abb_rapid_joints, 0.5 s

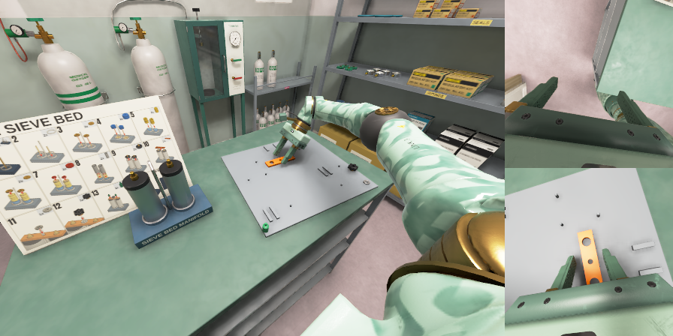R joints 95 53 -104 40 -75 98 -131, 575 -461 32, 8 54 -84, 99 -16 0, 50. L joints 157 74 -128 110 154 -127 78, 410 406 232, 0 0 -100, 0 -100 0, 110. Torso joints 275. Base. Head -34 40. Camera 163 -48 459, 63 -43 -65, -56 -83 0
T_ROB_R: MoveAbsJ [95.5,53.3,-104.1,39.9,-74.7,97.9,-131.3], vmax, fine, tool0;
T_ROB_R: g_MoveTo 49.6;
T_ROB_L: MoveAbsJ [157.0,73.7,-128.4,109.6,153.8,-126.5,77.5], vmax, fine, tool0;
T_ROB_L: g_MoveTo 110.0;
Set_torso [274.8];
Set_base [0.0,0.0,0.0];
Set_head [-34.3,40.2];

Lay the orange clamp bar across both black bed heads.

T_ROB_R: MoveAbsJ [94.4,52.5,-103.8,38.4,-74.3,97.7,-132.2], vmax, fine, tool0;
T_ROB_R: g_MoveTo 9.6;
Set_base [0.0,0.1,0.0];
Set_head [-34.2,40.2];
